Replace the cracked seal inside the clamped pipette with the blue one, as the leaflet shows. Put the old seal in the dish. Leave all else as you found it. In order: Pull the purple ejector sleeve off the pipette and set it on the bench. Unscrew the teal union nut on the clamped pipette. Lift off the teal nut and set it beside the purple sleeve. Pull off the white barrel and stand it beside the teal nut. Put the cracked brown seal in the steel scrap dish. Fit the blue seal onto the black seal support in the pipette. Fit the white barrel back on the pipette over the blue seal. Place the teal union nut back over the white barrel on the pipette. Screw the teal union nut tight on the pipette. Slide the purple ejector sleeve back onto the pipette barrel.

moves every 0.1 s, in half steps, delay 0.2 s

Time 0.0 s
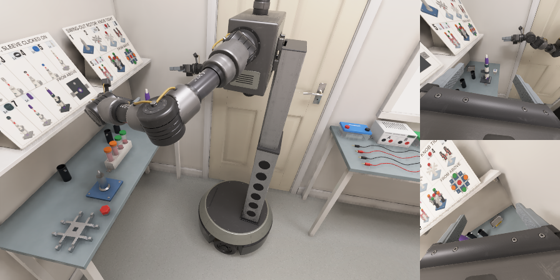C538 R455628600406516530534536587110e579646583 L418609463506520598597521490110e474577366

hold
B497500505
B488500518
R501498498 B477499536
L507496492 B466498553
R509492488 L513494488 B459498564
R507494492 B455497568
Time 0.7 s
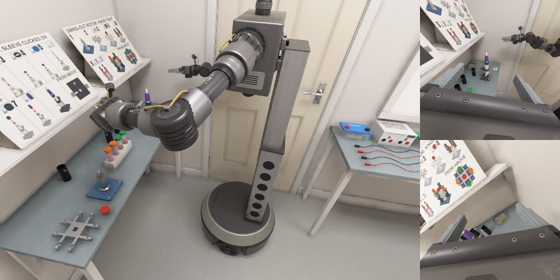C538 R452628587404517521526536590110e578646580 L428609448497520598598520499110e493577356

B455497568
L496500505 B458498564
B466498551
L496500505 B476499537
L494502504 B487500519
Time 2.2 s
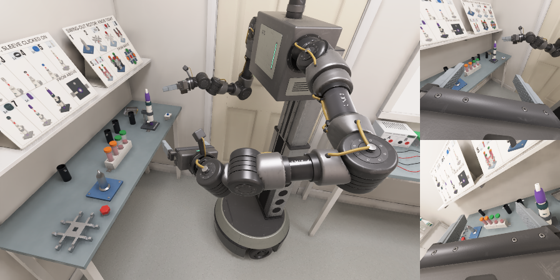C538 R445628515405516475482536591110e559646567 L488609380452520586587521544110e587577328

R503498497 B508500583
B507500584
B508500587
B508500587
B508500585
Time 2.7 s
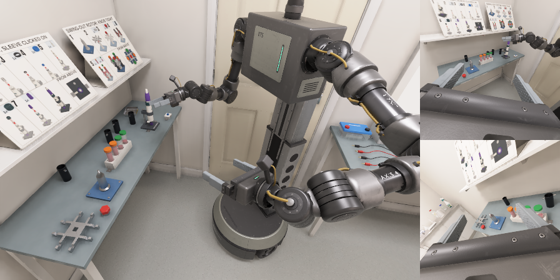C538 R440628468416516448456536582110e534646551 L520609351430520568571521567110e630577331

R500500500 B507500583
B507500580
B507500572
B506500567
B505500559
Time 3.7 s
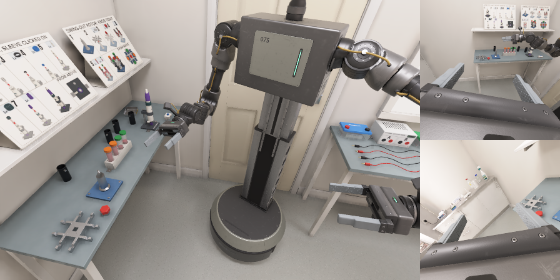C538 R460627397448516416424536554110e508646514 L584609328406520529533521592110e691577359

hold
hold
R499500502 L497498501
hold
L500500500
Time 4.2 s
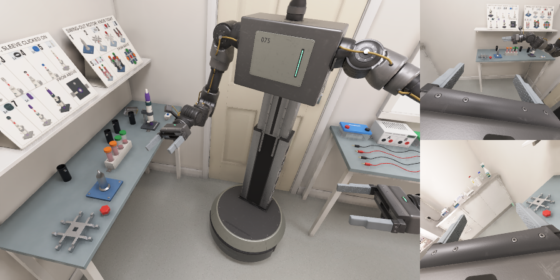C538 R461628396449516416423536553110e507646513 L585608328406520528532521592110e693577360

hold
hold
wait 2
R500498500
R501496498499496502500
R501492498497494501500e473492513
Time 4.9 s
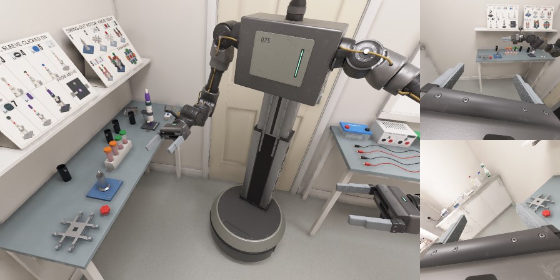C538 R461627397449516416423536553110e507646513 L585609328406520528532521592110e692577360

R500490500497492501500e463488518
R502490501497492501500e456486519
R502490501497488501500e448482522
R504490500497486501500e440476528
R506490502497484501500e434470532
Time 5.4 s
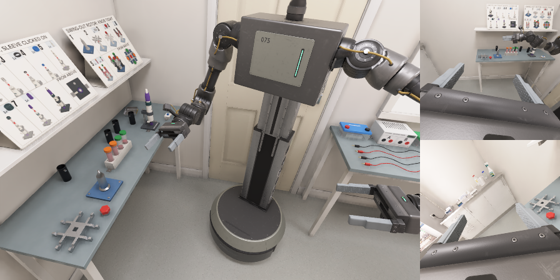C538 R461625396455514412419536547110e497643517 L585609328406520529532521592110e692577360

R506494507500482500500e426462535
R506498511503482499500e421454537
R505502515505480498500e417444540
R504506521508480497500e417436542
R502512529511480494500e416426544
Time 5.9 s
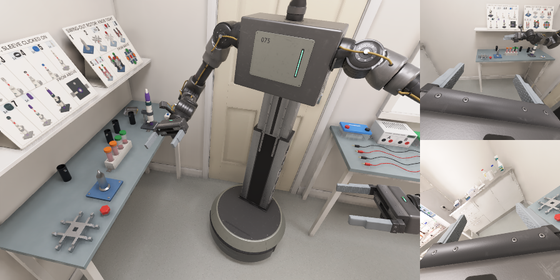C538 R463624398469515406413536534110e479633525 L585609328406520528532521592110e692577360

R498520538514482491500e417416547
R490524546519484490500e419406547
R486530557524486488500e423396547
R478532567527490487500e431388548
R470534581530494484500e440378549
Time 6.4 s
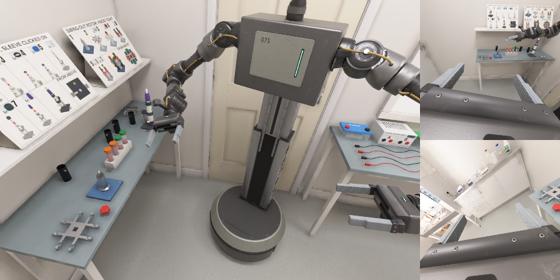C538 R461629408485530406412539527110e458612537 L585609328406520528532521592110e692577360

R462532590533500483500e449372547
R454530604537506482500e458364546
R447526617539512483500e470360544
R443520628539518483500e483360543
R437510636538524485500
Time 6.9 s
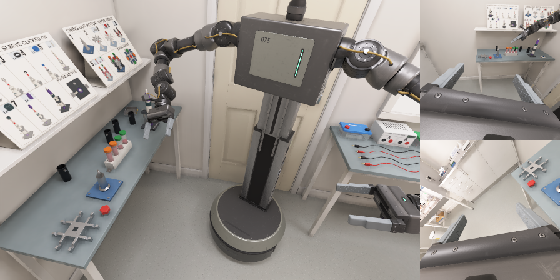C538 R451637433489558419418541540110e446579549 L585609328406520528532521592110e692577360

R437498643538530485500
R436488649537536487500e519368533
R441480653535540488500e529374529
R445470655533544492500e538378528
R451460655531548493500e544382524
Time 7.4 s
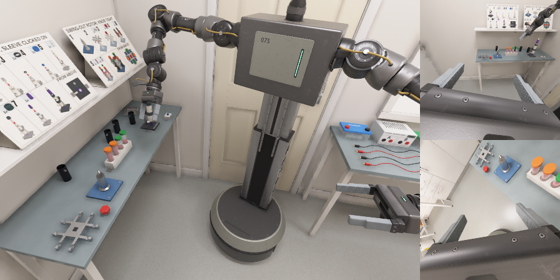C538 R435637469479582446439532572110e449544559 L585609328406520529532520592110e693577360

R460452650528548494500e551394523
R468448645525548497500e555402518
R476444641522550500500e559408513
R485442630519548501500e559418508
R491442619516546502500e558430506
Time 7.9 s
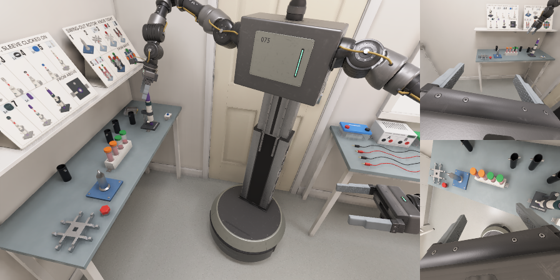C538 R425624508467592479478514596110e463516564 L585609328406520529532521592110e692577360

R498444609514542503500e556438505
R503450594512538503500e551448503
R506454582509534504500
R508460572507530503500
R509466559507526505500
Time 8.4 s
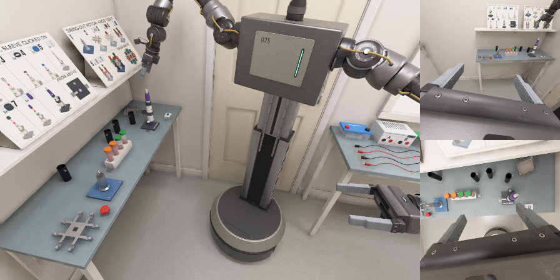C538 R424610534461592503514503599110e477500566 L585609329406520529532521592110e692577360

R506474543505520504500
R505480530504514501500
R502488516502508501500
R501496507
hold
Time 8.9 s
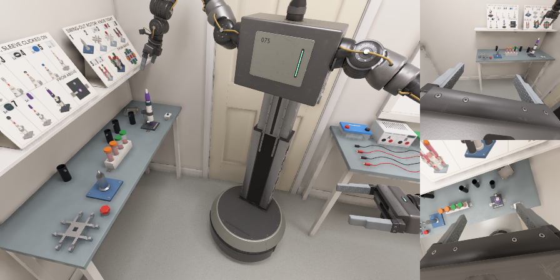C538 R426604545459591512530500596110e483494565 L585609328406520528532521592110e692577360

hold
hold
R500504500 L500502500
R500512500e499514504 L500512500e500510500
R498524499e500526504 L500524500e500524500
R498536499e502538501 L500536500e500538500
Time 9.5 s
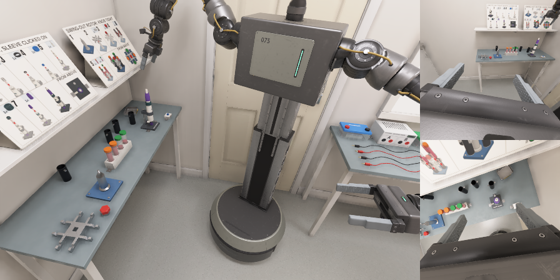C538 R426604545460591513530500596110e483495566 L585609328406520528532521592110e692578360

R500544500e500546500 L500544500e500546500
R500554500e495552502 L500554500e498550499
R500554500e495550502 L500554500e498548499
R500550500e496548500 L500552500e498546499
R500542500e500542500 L500542500e500542500
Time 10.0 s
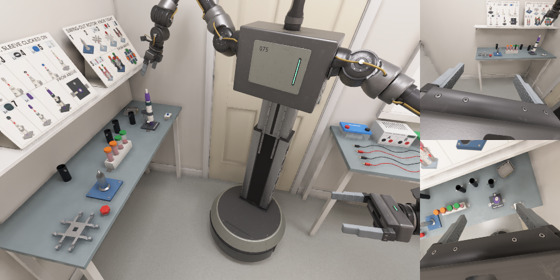C538 R426617545460591512530500596110e482507566 L585622328406520529532521592110e692589360

R502542501e500544500 L500542500e500544500
R500540500e503540499 L500538500e500542500
R500542500e501542498 L500542500e500544500
R500542500e500544500 L500544500e500542500
R500542500e499544502 L500544500e500542500
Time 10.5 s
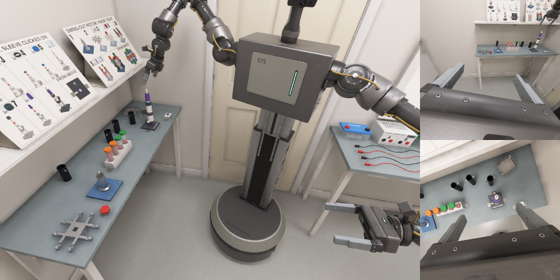C538 R426627545459591512530500596110e482518566 L585631328406520528532521592110e692600360

R500544500e500544500 L499542502e500542500
R500544500e501544498 L499542502e500544500
R500544500e503544499 L500544500e500546500
R500544500e502544501 L501544498e500546500
R500544500e500544500 L500544500e500544500
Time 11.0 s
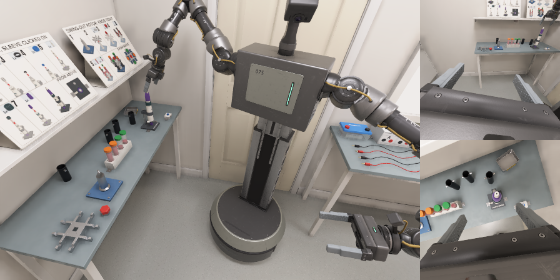C538 R426638545460591512530500596110e482530566 L585643329406520529532521592110e692611360

R500538500e503540499 L500540500e502542501
R500528500e510532497 L500528500e502536501
R502514501 L500514500
L502504501
hold
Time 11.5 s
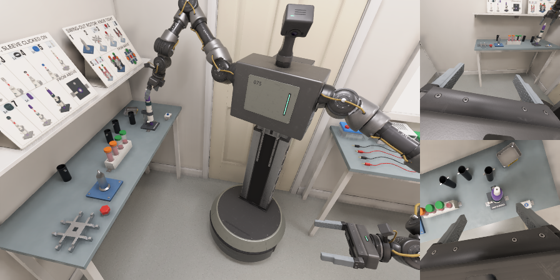C538 R426648545460591512530500596110e484539566 L585652328406520528532521592110e692621360

hold
hold
R497502501500500500460
R496510509500500500460
R494518521500500500460
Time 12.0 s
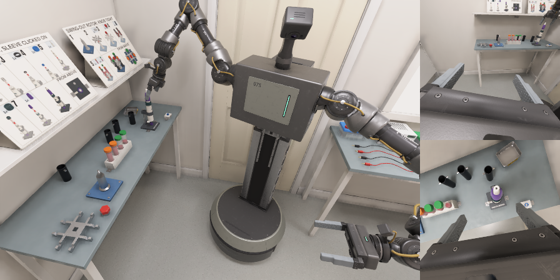C538 R426648545460591513530500596105e483538566 L585652328406520528532521592110e692621360

R491524527500500500460
R489526528
R483526526
R477526521
R473526515
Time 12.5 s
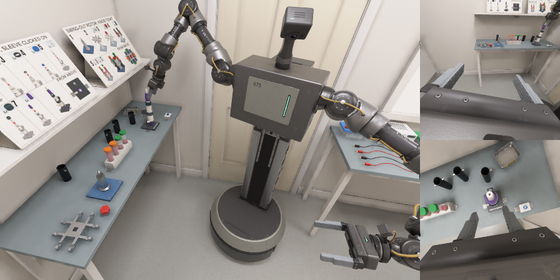C538 R424653551460591512530500596050e482543570 L585652329406520528532521592110e692621360

R472526510
R475518509
R483514506
R492506503
hold
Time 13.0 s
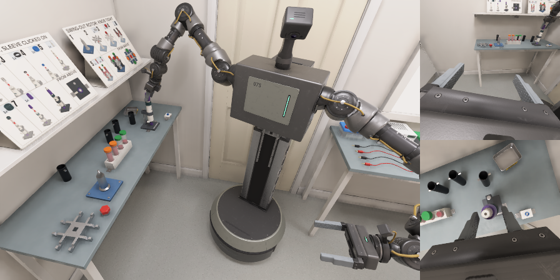C538 R417658554460591512530500596050e478549571 L585652328406520528532521592110e692621360

hold
R500500500500500500460
R500500500500500500460
R500500500500500500460
R500500500500500500461
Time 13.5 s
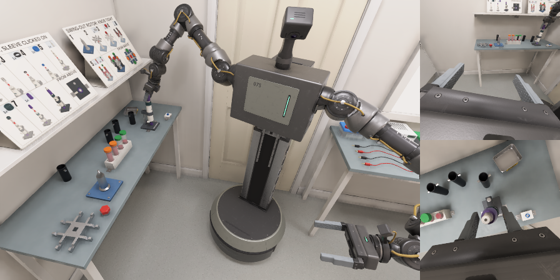C538 R416659554460591513530500596039e477549571 L585652328406520528532521592110e692621360

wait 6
R500494500
R500488500
R500484500 L500500500
R500476500
R500470500
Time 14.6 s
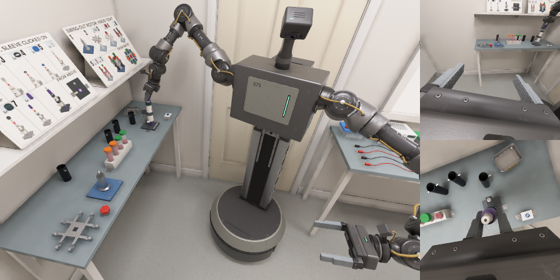C538 R416659554460591512529500596029e478549570 L585652329406520528532521592110e692621360

R503472499
R500472500
R497460501
R498444499
R503436499
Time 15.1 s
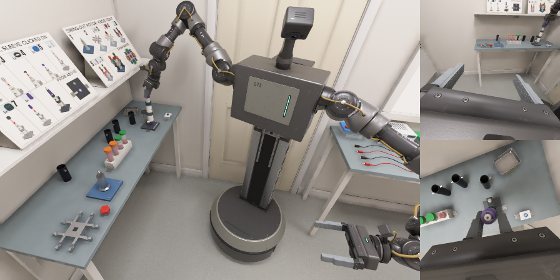C538 R416652554460591513530500596029e482544569 L585652328406520528532521592110e692621360

R503442499
R500456500
R497478501
hold
hold
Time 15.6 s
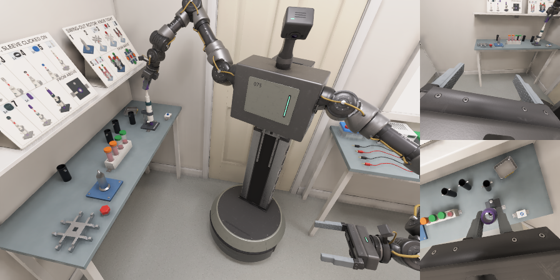C538 R416639554459591513530500596029e488536567 L585652328406520528532521592110e692621360

hold
hold
R489498478
R476498458
R470510445
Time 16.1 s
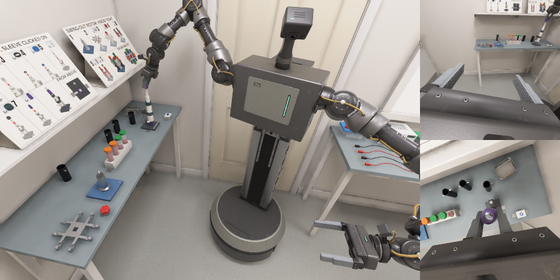C538 R416638554460591513530500596029e487536566 L585652328406520528532521592110e692621360

R471526443500498500500
R473552448
R475574455500498500500
R475594460500496500500
R474604464
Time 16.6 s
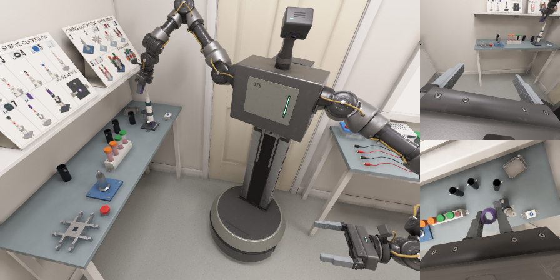C538 R409645541460591512529500596029e472543560 L585652328406520528532521592110e692621360

R477608467500496500500
R478606470499496502500
R479604472499494502500
R481608473499492502500
R481608477500492500500
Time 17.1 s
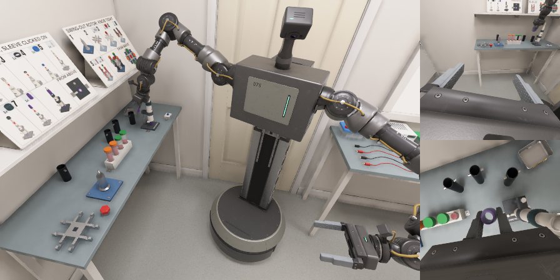C538 R403672532459591511525500597029e455565558 L585652328406520528532521592110e692621360

R483608478500492500500
R485594483500494500500
R490582487499494502500
R494560493
R499544497500496500500
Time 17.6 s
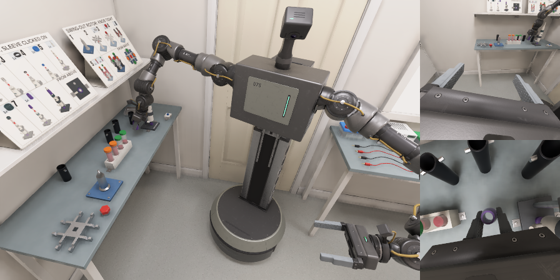C538 R398698526459591508519500598029e447590557 L585652328406520528532521592110e692621360

R501530498500498500500
R501520498
hold
R500502500
hold
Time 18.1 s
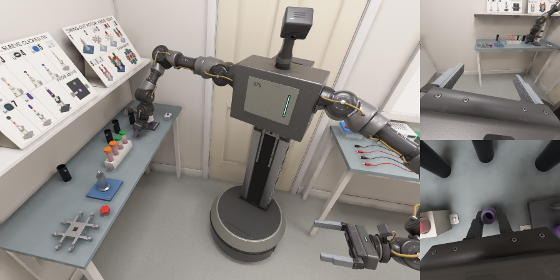C538 R398708526458591507517500598029e447596557 L585652328406520528532521592110e692621360

hold
R500502500500500500521
hold
hold
hold
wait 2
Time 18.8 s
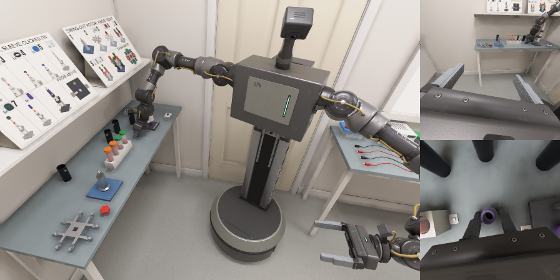C538 R398708526458591507517500598050e447597557 L585652328406520528532521592110e692621360

R509492499500502500500
R524480494500506500500
R545466490500514500500
R570454487500520500500
R581442496500524500500
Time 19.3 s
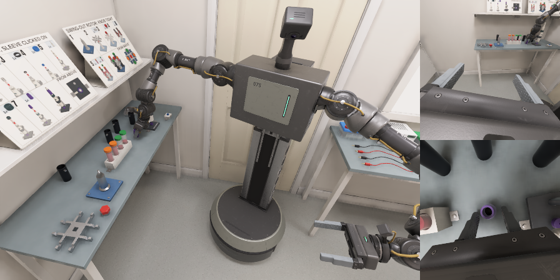C538 R403704525459591509522500598050e447593557 L585652329406520528532521592110e692621360

R582430509500526500500
R571422526501526498500
R558414543501528498500
R540412557500528500500
R525412568500528500500
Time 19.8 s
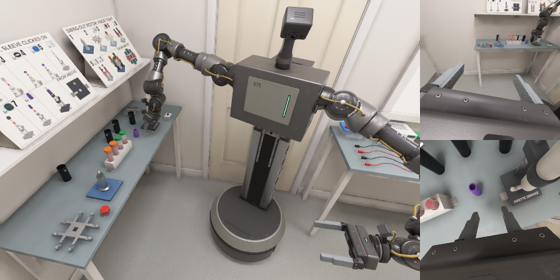C538 R421686528462591518543500590050e450577557 L585652328406520528532521592110e692621360

R510416573501528498500
R498424570501526498500
R488440562500522500500
R483458554500518500500
R480480539501522498500
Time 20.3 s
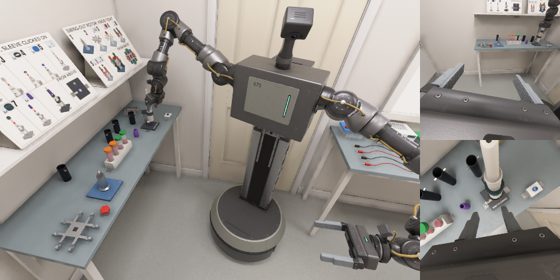C538 R423666545467590526562500578050e462553559 L585652328406520528532521592110e692621360

R481496527501530498500
R480510518500542500500
R478514517500558500500
R483514517500570500500
R491510512500576500500
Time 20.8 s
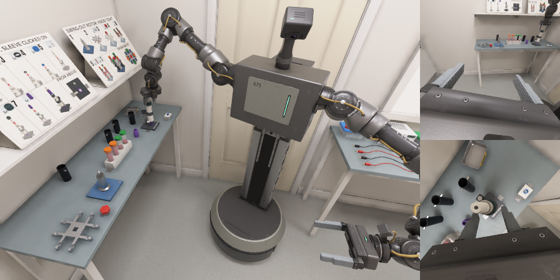C538 R418665553477591535584500554050e460554557 L585652328406520528532521592110e692621360

R498506506500576500500
R501504503502572501500
R502502501502560501500e474518473
R502502501500550500500
R500498500500540500500
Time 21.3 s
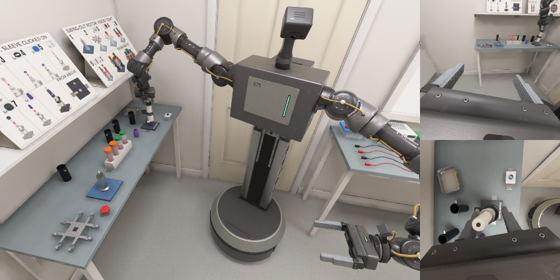C538 R417667554502591542600500494050e451563552 L585652329406520528532521592110e692621360

R500500500500530500500e490506487
R499500502500518500460
R500500500500508500460
R501500498500502500460
hold
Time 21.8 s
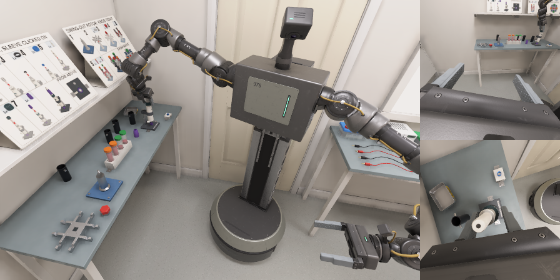C538 R417667554513591540596500470049e449564549 L585652328406520528532521592110e692621360

R502500501500500500465
hold
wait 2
R501500503500486500500
R499500502500472500500
R499500502500450500500
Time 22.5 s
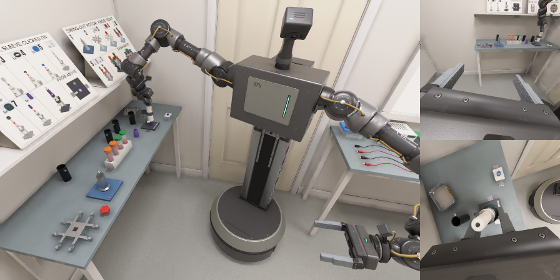C538 R417667554511591541596500473035e449564549 L585652328406520528532521592110e692621360

R499500502500432500500e520462504
R497500503500408500500
R497500503500394500500
R496500500500384500500
R496500500500380500500
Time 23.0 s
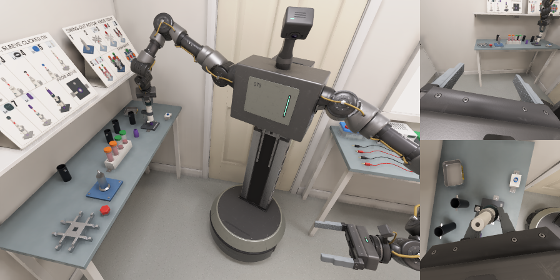C538 R417667554484591539593500538035e456555552 L585653328406520529532520592110e692621360

R496500500500380500500
R496500500500386500500
R496500499500386500500
R496500499500384500500
R497500497500380500500
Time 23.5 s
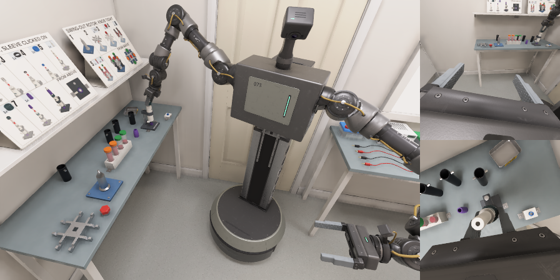C538 R417667554458591506515500599035e472549566 L585652328406520529532521592110e692621360

R497500497500378500500
R497500497500380500500
R500500496500382500500
R500500496500396500500
R500500496500410500500
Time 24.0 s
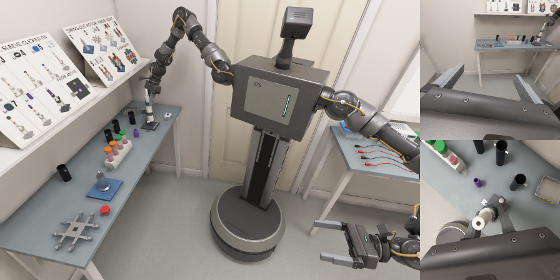C538 R417667554477591464416500554035e475552570 L585652329406520528532521592110e692621360

R500500496500434500500
R500500496500454500515
R500500496500474500500
hold
hold
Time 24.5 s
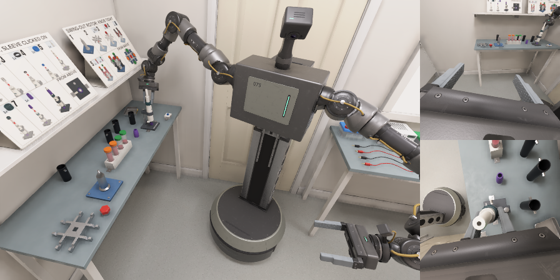C538 R417667553495591458401500513042e467555566 L585652329406520528532521592110e692621360

hold
hold
R499500502500512500500
R499500502500526500500
R500500500500548500500
R499498502500568500500
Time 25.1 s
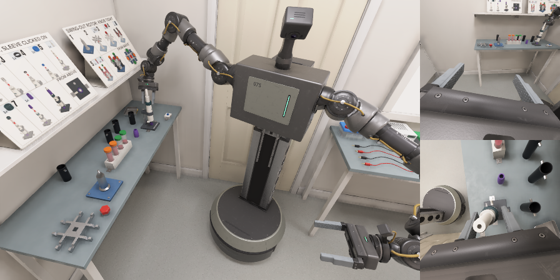C538 R417667553492591459402500520050e468555567 L585652328406520528532521592110e692621360

R497498501500590500500
R497500501500606500500
R499500502500616500500
R499498502500620500500
R499500502500622500500
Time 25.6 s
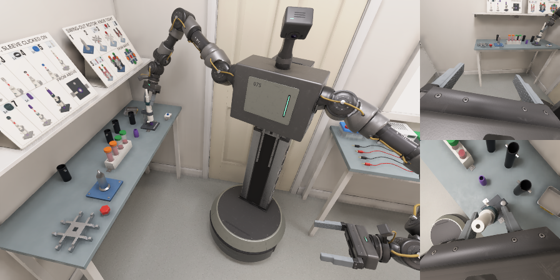C538 R417667554467591473438500578050e476551571 L585652329406520528532521592110e692621360

R499500504502620501500
R499500504503618499500
R499500502500616500500
R499502502500616500500
R499502502500622500500
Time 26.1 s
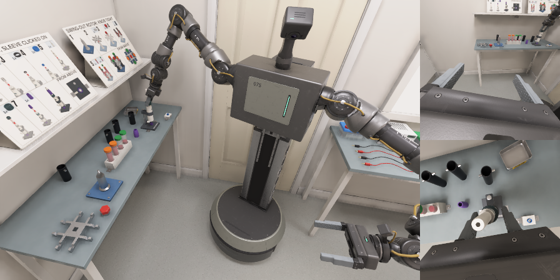C538 R417667554461591515536500593050e467549561 L585652328406520528532521592110e692621360

R501500503500622500500
R503500503500618500500
R503500503503606499500
R504500501503592499460e466540478
R502500501500568500460
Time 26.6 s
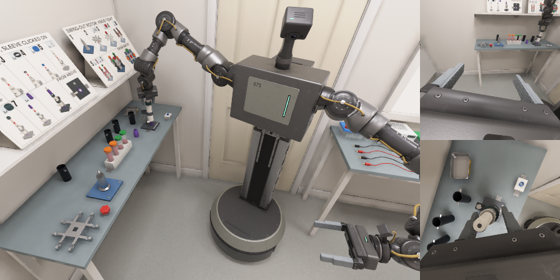C538 R417667555493591541599500516050e453559551 L585652328406520528532521592110e692621360

R502500501500544500460
R502500501500516500462
R500500500500488500500
R498500499500460500500
R498500499500438500500
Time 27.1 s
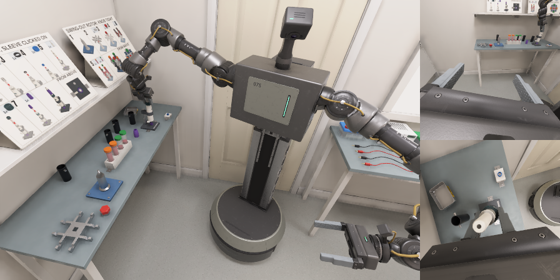C538 R417667555511591541597500474035e450563549 L585652328406520528532521592110e692621360

R497500501500416500500
R496500500500398500500
R496500499500386500500
R496500499498382499500
R496500499498380499500
